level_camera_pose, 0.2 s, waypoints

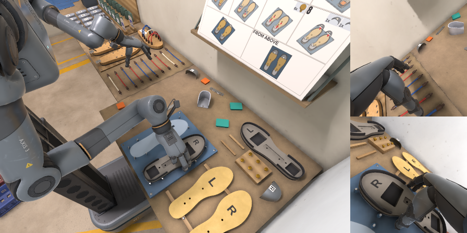R -27 642 305, 0 100 0, 56 0 -83, 88, tips 17 -6 124, 28 98 125, 6 99 125, -13 40 67. L -213 545 767, 0 100 -1, -86 -1 -51, 96, tips 17 13 122, 29 -106 123, 6 -107 125, -18 -107 121. Base. Camera 1529, -5 79 60, 100 6 0
R493660326500600500556500417088t500500500i500500500m500500500r500500500 L447636442500600499414499449096t500500500i500500500m500500500r500500500 B500500500

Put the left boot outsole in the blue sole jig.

R496654326500600500560500420088m500501500
